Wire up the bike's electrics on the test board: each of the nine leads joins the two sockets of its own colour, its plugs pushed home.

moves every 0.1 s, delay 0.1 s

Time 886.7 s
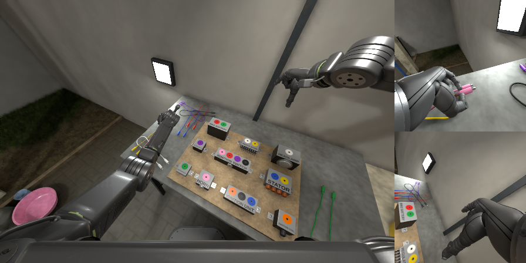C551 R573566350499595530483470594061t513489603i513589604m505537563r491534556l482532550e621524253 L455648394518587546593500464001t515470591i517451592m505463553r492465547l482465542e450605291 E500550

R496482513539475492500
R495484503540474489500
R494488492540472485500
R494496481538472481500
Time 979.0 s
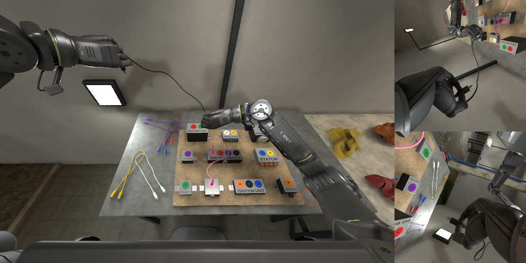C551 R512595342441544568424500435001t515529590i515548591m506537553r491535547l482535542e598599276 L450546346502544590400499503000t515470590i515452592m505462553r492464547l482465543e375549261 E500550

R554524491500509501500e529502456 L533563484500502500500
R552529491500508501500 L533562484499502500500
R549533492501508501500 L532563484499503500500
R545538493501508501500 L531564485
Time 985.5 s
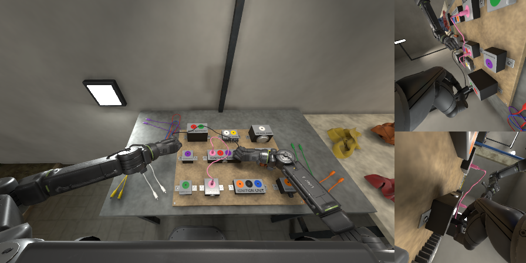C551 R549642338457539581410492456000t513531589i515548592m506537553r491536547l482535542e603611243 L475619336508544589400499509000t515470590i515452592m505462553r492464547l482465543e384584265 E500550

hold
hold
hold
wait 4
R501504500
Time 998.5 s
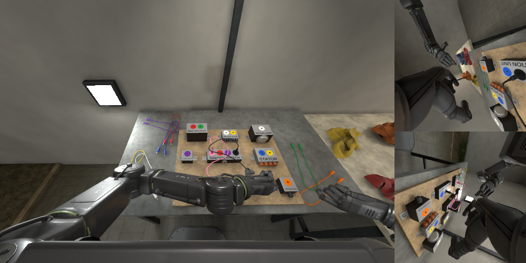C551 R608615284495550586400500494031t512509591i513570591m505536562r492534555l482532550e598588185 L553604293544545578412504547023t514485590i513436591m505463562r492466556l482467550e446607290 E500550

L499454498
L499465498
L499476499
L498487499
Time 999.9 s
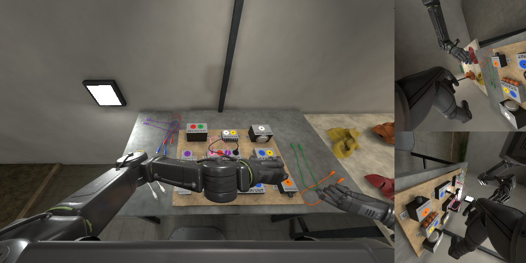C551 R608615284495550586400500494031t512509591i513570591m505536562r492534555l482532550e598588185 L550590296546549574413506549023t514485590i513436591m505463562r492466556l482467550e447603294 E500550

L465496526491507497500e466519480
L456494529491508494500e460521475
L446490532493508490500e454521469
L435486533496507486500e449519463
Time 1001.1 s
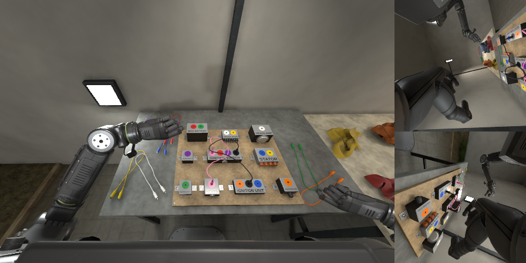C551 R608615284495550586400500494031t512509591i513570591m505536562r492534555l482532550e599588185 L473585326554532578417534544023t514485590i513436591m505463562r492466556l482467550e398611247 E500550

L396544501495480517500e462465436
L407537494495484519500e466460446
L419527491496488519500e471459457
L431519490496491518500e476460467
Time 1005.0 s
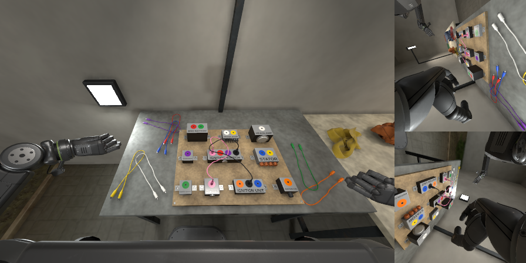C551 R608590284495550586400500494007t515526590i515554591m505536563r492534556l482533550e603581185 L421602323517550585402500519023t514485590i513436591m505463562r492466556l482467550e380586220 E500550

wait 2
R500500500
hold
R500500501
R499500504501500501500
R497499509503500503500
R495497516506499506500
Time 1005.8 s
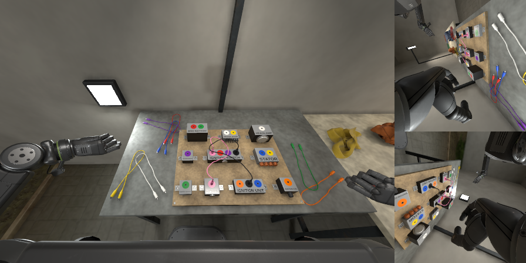C551 R608590285495550587400499494007t515526590i515554591m505536563r492534556l482533550e604582186 L421602323517550585402500519023t514485590i513436591m505463562r492466556l482467550e380586220 E500550

R493495524509499509500
R490493532511499512500
R488491540513500515500e511517526
R486488547514500517500e513518532
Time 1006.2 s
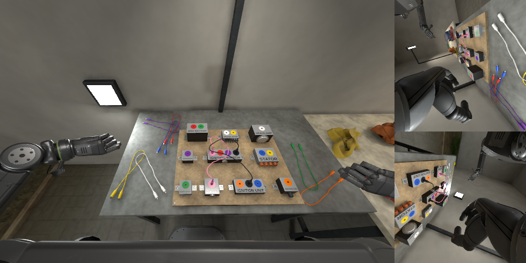C551 R605589294489540591401489493007t515526590i515554591m505536563r492534556l482533550e606587192 L421602323517550585402500519023t514485590i513436591m505463562r492466556l482467550e380586220 E500550

R485486553515500518500e515518538
R484483558514501520500e515518544
R482480562513501521500e516516549
R482478566511502521500e516512554
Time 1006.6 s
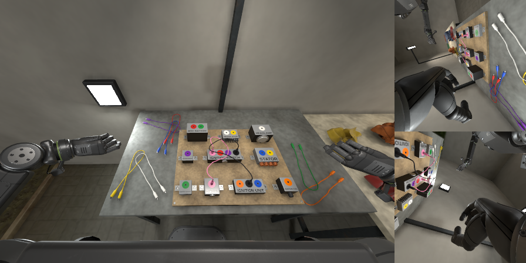C551 R600583311483522596405470490007t515526590i515554591m505536563r492534556l482533550e612592206 L421601323517550585402500519023t514485590i513436591m505463562r492466556l482467550e380586220 E500550

R482478570509504520500e516507558
R483479572505506519500e516500560
R486481573501508516500e516493560
R490484573497511513500e516485559
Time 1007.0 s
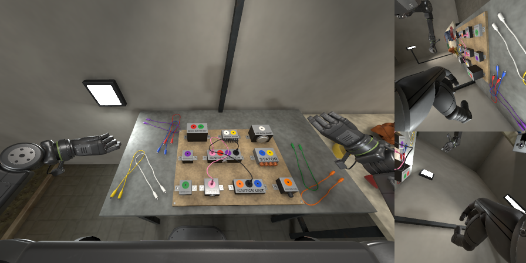C551 R594576335483509598414450489007t515526590i515554591m505536563r492534556l482533550e617593225 L421602323517550585402500519023t514485590i513436591m505463562r492466556l482467550e380586220 E500550

R497488572494514509500e516476556
R507493568490518506500e516467551
R518498562486521504500e514463544
R527503553481523505500e513458536
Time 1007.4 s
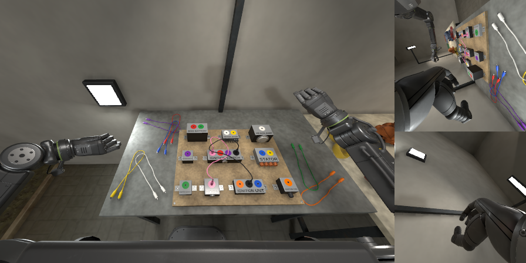C551 R594573359497515599420441506007t515526590i515554591m505536563r492534556l482533550e622584243 L421602323517550585402500519023t514485590i513436591m505463562r492466556l482467550e380586219 E500550

R531506543478524511500
R528509533475524520500
R520512525473523531500
R510514518473523539500e502473520
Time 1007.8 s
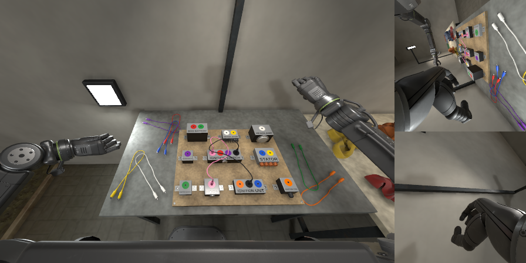C551 R603576373517540590435436540007t515526590i515554591m505536563r492534556l482533550e625573252 L421601323517550585402500519023t514485590i513436591m505463562r492466556l482467550e380586219 E500550

R504515513474523544500e500476520
R503515507476525545500e500476517
R505515502478528544500e499476517
R510514497480531542500e500475512
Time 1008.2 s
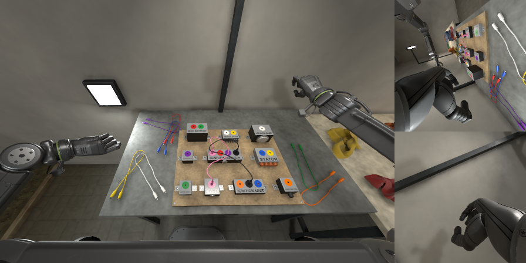C551 R605582377510571570483432571007t515526590i515554591m505536563r492534556l482533550e625565258 L421601323517550585402500519023t514485590i513436591m505463562r492466556l482467550e380586219 E500550

R515513492482533539500e500474510
R520512487484535535500e500475508
R524511482486537532500e500476505 Le500500501
R527510478488538528500e501478503
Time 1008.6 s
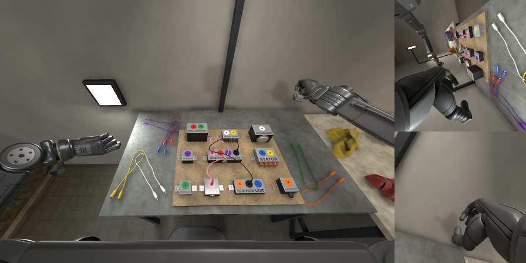C551 R610587374498585552539453579007t515526590i515554591m505536563r492534556l482533550e625557261 L421601323517550585402500519023t514485590i513436591m505463562r492466556l482467550e380586219 E500550

R529508474490539525500e500478501 Le500500501
R530507472492539522500e500479499 Le500501501
R530505470494538518500e500481497
R530504468495537515500e500483497
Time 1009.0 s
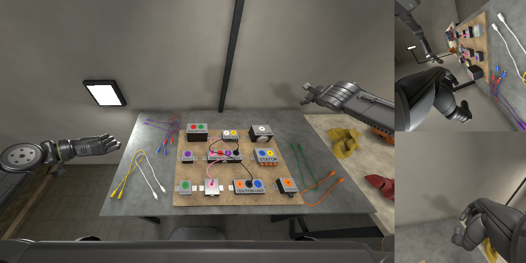C551 R619590366493589545580478556007t515526590i515554591m505536563r492534556l482533550e625550260 L421602323517550585402500519023t514485590i513436591m505463562r492466556l482467550e380586219 E500550

R528502468496535512500e500486497
R526502469497532510500e500486496
R523501470498529508500e500489497
R520500473498525507500e500488496
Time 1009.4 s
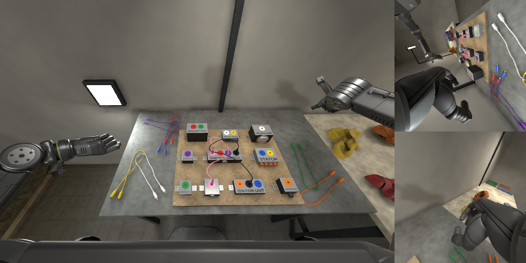C551 R629591356497590543598493521007t515526590i515554591m505536563r492534556l482533550e626546258 L421601323517550585402500519023t514485590i513436591m505463562r492466556l482467550e380586219 E500550

R517500476498522505500e500491497
R513500480499518504500e500494498
R510500484499514502500e500495498
R507499488499509501500e500496498
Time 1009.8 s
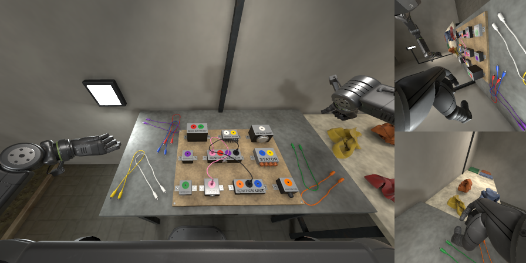C551 R634592348502591542600499496007t515526590i515554591m505536563r492534556l482533550e626544257 L421602323517550585402500519023t514485590i513436591m505463562r492466556l482467550e380586219 E500550

R504499493499505501500
R501499496
R500499498500501500500
hold
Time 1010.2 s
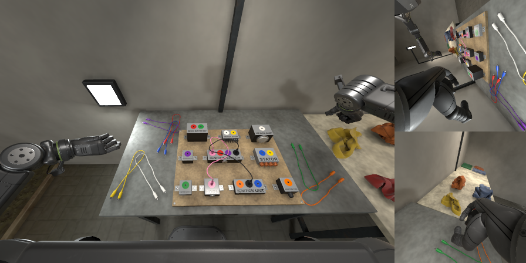C551 R636592346504591541599500490007t515526590i515554591m505536563r492534556l482533550e626543257 L421601323517550585402500519023t514485590i513436591m505463562r492466556l482467550e380586219 E500550

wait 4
R499499498
hold
hold
hold
R500508499
R500518499
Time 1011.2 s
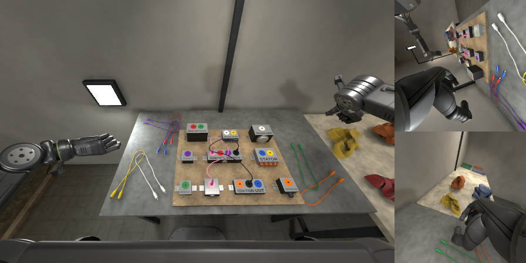C551 R636592346504591541599500490007t515526590i515554591m505536563r492534556l482533550e626543256 L421601323517550585402500519023t514485590i513436591m505463562r492466556l482467550e380586219 E500550

R500532499
R500543499e499512508
R500554499e498516511
R500562499e497519514
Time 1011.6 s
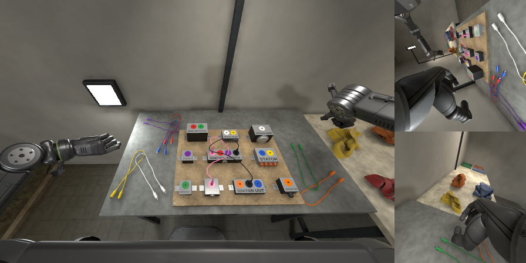C551 R636603346504591541599500490007t515526590i515554591m505536563r492534556l482533550e625546259 L421602323517550585402500519023t514485590i513436591m505463562r492466556l482467550e380586219 E500550

R500567498e496522516
R500568498e494525518 Le500501501
R499569498e492528518
R499568498e490530520
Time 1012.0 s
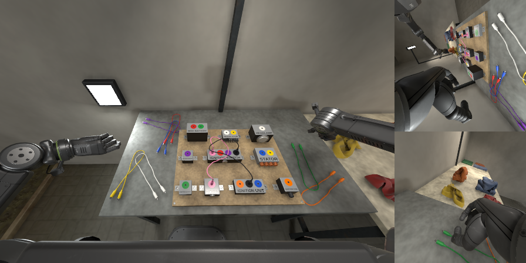C551 R636624346504591541599500490007t515526590i515554591m505536563r492534556l482533550e624553264 L421601323517550585402500519023t514485590i513436591m505463562r492466556l482467550e380586219 E500550

R499563498e489530519
R500555498
R500543498
R500530498
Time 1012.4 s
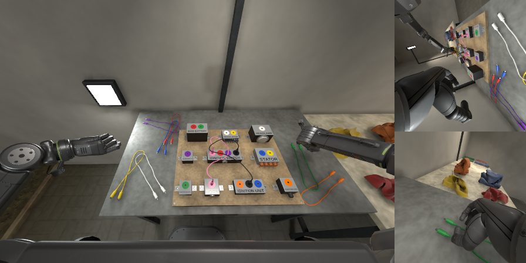C551 R636645346504591541599500490007t515526590i515554591m505536563r492534556l482533550e620563270 L421602323517550585402500519023t514485590i513436591m505463562r492466556l482467550e380587219 E500550

R499517499
R500508499
hold
hold
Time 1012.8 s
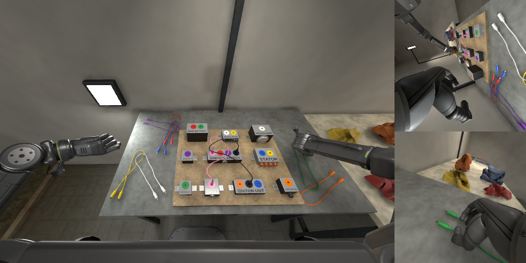C551 R636652346504591541599500490007t515526590i515554591m505536563r492534556l482533550e619565272 L421602323517550585402500519023t514485590i513436591m505463562r492466556l482467550e380587219 E500550

R500499499
hold
R500501503
R500504509
R500509515499500500500
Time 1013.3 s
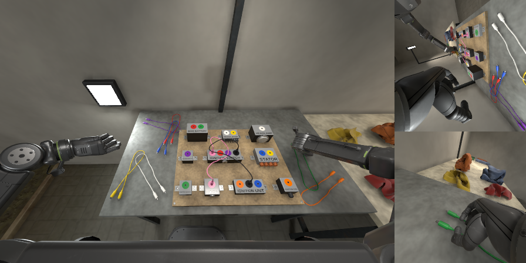C551 R636652347504591541599500490007t515526590i515554591m505536563r492534556l482533550e618566273 L421602323517550585402500519023t514485590i513436591m505463562r492466556l482467550e380587219 E500550

R500513517
R501515515
R500515510
R500513504
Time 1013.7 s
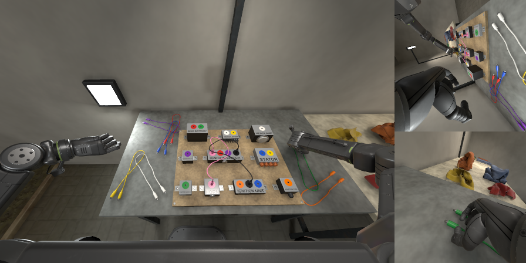C551 R636657352504592540599500490007t515526590i515554591m505536563r492534556l482533550e614570278 L421602323517550585402500519023t514485590i513436591m505463562r492466556l482467550e380587219 E500550

R500511501500500500500
R500508499
hold
hold
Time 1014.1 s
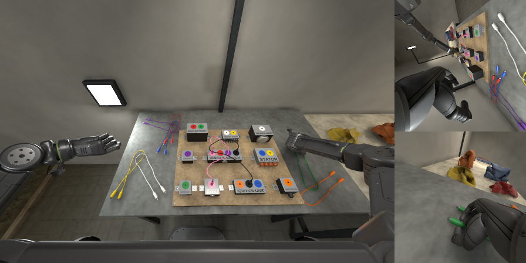C551 R636660353504592540599500490007t515526590i515554591m505536563r492534556l482533550e612572280 L421602323517550585402500519023t514485590i513436591m505463562r492466556l482467550e380587219 E500550

R500500499
hold
hold
Rt500505500i500496500
hold
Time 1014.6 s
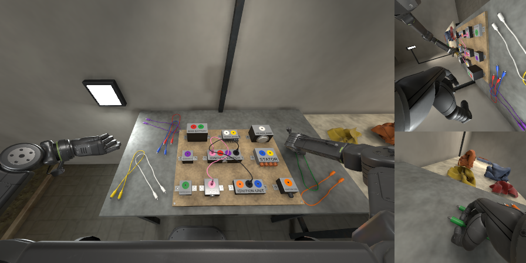C551 R636661353504592540599500490007t515526590i515554591m505536563r492534556l482533550e612572280 L421602323517550585402500519023t514485590i513436591m505463562r492466556l482467550e380587219 E500550

Ri500496500
Rt500498500i499500500
Rt500504497i501494497m500500499r500500499l500500499
Rt501510494i502489494m500500497r500500497l501500498
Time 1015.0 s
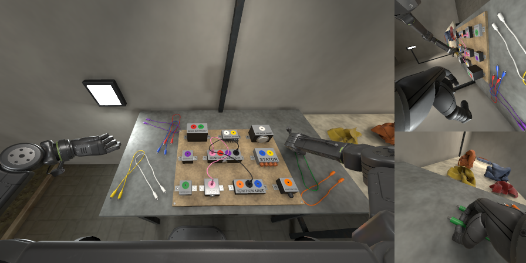C551 R636660353504592540599500490003t515528590i515551592m505536563r492534556l482533550e612572280 L421602323517550585402500519023t514485590i513436591m505463562r492466556l482467550e380587219 E500550

Rt502515491i503486491
Ri503487492m500500497l501500498
Rt502515492i503486492m500500497r500500498l501500498
Rr500500498
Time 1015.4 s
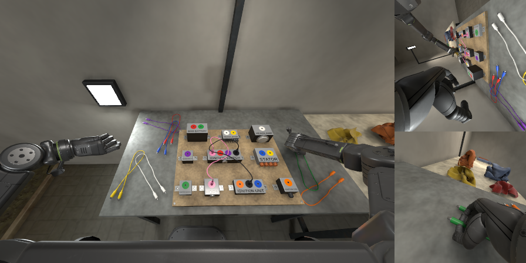C551 R636661353504592540599500490000t515530589i515549590m505536559r492533553l483533548e612572280 L421602323517550585402500519023t514485590i513436591m505463562r492466556l482467550e380587219 E500550

Rm500500497r500500498l500500498
Rr500500498l500500498
R500498499
R500495499m500500498r500500498l500500498
R500488499
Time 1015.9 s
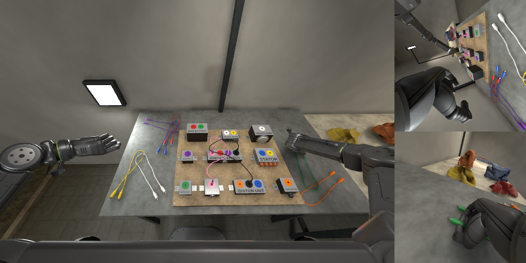C551 R636660352504592540599500490000t515530589i515549591m505536555r492533550l482533545e612572280 L421602323517550585402500519023t514485590i513436591m505463562r492466556l482467550e380587219 E500550

R500480499
R500474499m500501498r500501499l500501499e509484494
R500473499e508483496
R500479499e506487496
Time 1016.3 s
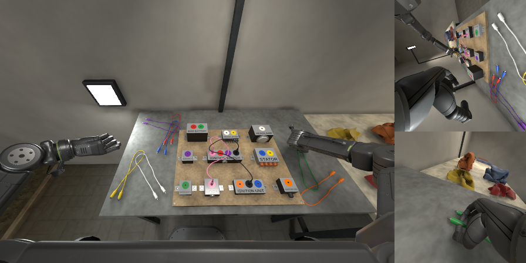C551 R636653353504592540599500490000t515530589i515549591m505537553r492534549l482534544e615567278 L421602323517550585402500519023t514485590i513436591m505463562r492466556l482467550e380587219 E500550

R500487499
Rr499501499l500501499
hold
hold
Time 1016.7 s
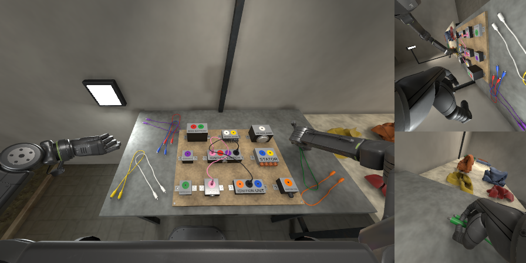C551 R636650353504592540599500490000t515530589i515549591m505537553r491535548l482534543e616565277 L421601323517550585402500519023t514485590i513436591m505463562r492466556l482467550e380587219 E500550

R500490499 L504493503t500498500i500503500
R500479499r500501499 L508488509500499501500t501492500i501508500
R500465499 L517487520t500493500i500503500e485478525
R500454500 L525491529500498500500t500494499i501506498m500500499r500500499l500500499e482469538
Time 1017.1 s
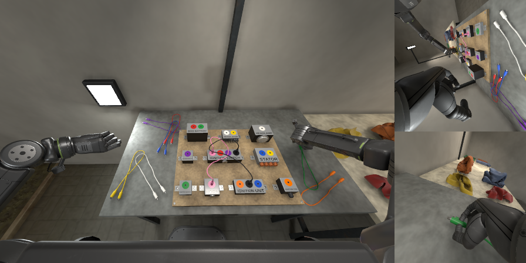C551 R636645353504592540599500490000t515530589i515549591m505537553r491536547l482535543e617563275 L423599326516550585402500518015t514480590i514441591m505463562r492466556l482467550e378584223 E500550

R500442500 L530497535501498500500t500499500i500503500m500500501r499500500l500500501e482461547
R499434500 L530504535501498500500i500504500e486461550
R499428499499498500500 L523509528501498501500t500500501i500503501m500500501l500500501
R499426498498496500500 L515511520t500497500
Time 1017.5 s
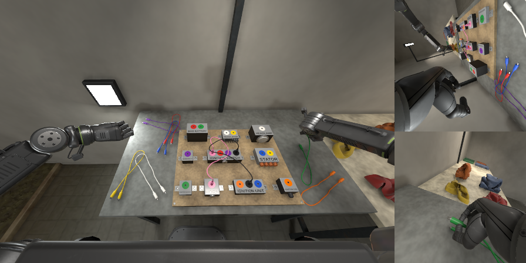C551 R636625352504592540600500490000t515530589i515549591m505537553r491536547l482535543e622556268 L433599337514550585401500517011t514478591i515445591m506463563r491466556l482467551e373572238 E500550

R499425498497493500500 L508508510t500498500r501500500
R498425498496491500500 Lt501492497i501508497m500500498r501500498l500500498
R497426499495488500500e504481487 L502501500t500499500i500501500m499500500r501500500l501500500
R497426500494486500500e502477490 Lt500497499i500503499m500500499l500500499
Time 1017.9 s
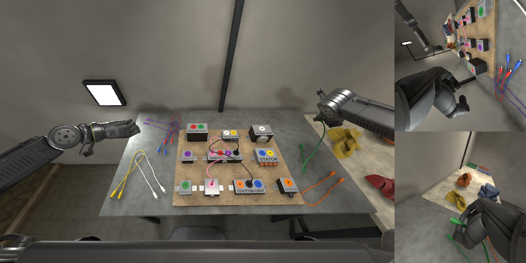C551 R635600352501593536600500499000t515530589i515549591m505537553r491536547l482535543e624550262 L435602340513550586401499516003t515473589i515450590m505463562r492466555l482467549e373573242 E500550

R496426500493484499500e499469495 Lt500502501i499496501m500500501r500500501l500500501
R495426500493482499500e497463495
R494427499492480498500e494459498
R493429499491478498500e492460498 Li500499501
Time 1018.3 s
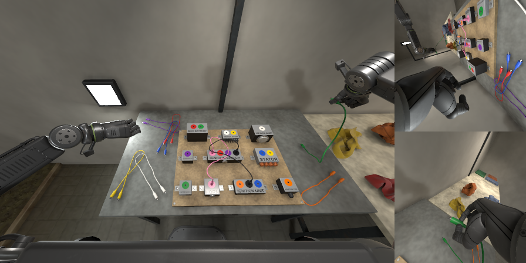C551 R633576353495596528598500519000t515530589i515549591m505537553r491536547l482535543e624539260 L435602340513550586401499516007t515474590i515447591m505463562r492466556l482467550e373573242 E500550

R493433499491477497500e490462500
R492438499491477496500e489465501
R491445499491477495500e488469502
R490450499492477495500e488472503
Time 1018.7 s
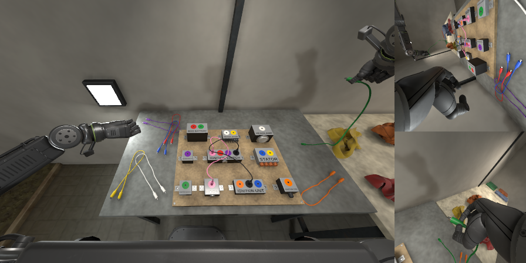C551 R631556352493598516590499544000t515530589i515549591m505537553r491536547l482535543e621527260 L435602340513550586401499516007t515475590i515446592m505463562r492466556l482467550e373573242 E500550

R489455499492477495500e488475504
R489459499492476494500e488477504
R489463499492476493500e488480504
R488466498493476493500e489482504
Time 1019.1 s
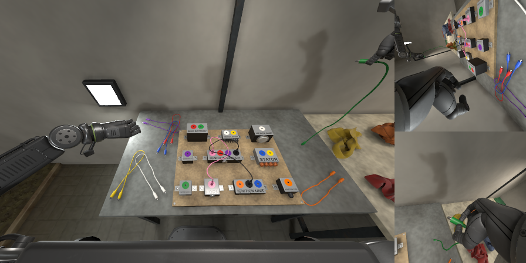C551 R628542352497600505575499566000t515530589i515549591m505537553r491536547l482535543e617520261 L435602340513550586401499516007t515475590i515446592m505463562r492466556l482467550e373573242 E500550

R487468498494477493500e490484503
R487471498494477492500e490486503
R487473498495477491500e491488503
R486476498495477491500e492490502
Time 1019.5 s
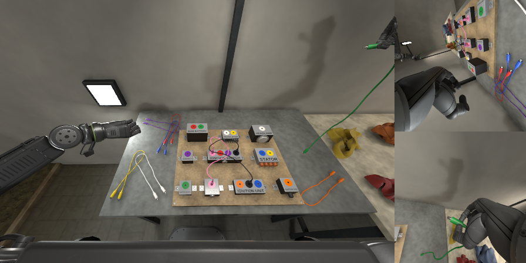C551 R624532352505600498555499584000t515530589i515549591m505537553r491536547l482535543e614515262 L435602340513550586401499516007t515475590i515446592m505463562r492466556l482467550e373573242 E500550

R486477498496477491500e493491501
R485479497496476491500
R485480497497476491500
R485482497498476491500
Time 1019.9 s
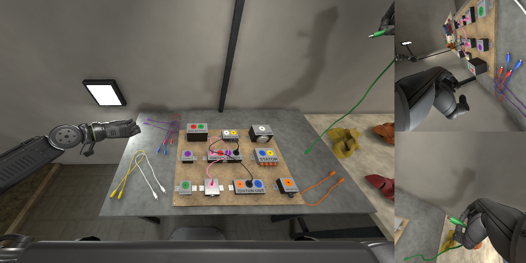C551 R619525351517599496530499595000t515530589i515549591m505537553r491536547l482535543e612512262 L435601340513550586401499516007t515475590i515446592m505463562r492466556l482467550e373573242 E500550

R486483497499477490500
R485485496499477490500
R484486496500477490500
R484487495500477490500
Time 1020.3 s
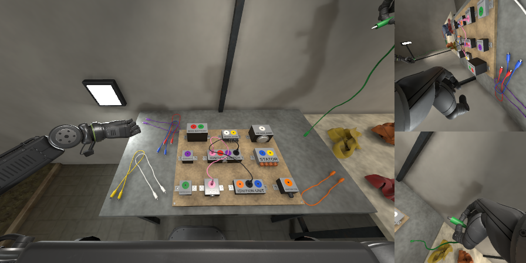C551 R615520351528596501503498600000t515530589i515549591m505537553r491536547l482535543e612511261 L435601340513550586401499516007t515475590i515446592m505463562r492466556l482467550e373573242 E500550

R484487495501477490500e501498495
R485488495501478491500
R488492497501484494500
R494496498501491497500
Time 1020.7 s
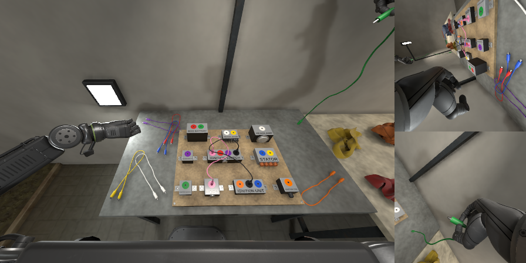C551 R610516350537592510479498598000t515530589i515549591m505537553r491536547l482535543e613511260 L435601340513550586401499516007t515475590i515446592m505463562r492466556l482467550e373573242 E500550

hold
hold
hold
R500499498
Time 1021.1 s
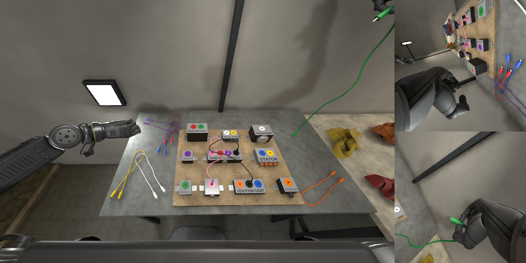C551 R610516350537592511476498597000t515530589i515549591m505537553r491536547l482535543e613511259 L435602340513550586401499516007t515475590i515446592m505463562r492466556l482467550e373573242 E500550

hold
hold
R500499498 L499499498
R500499498
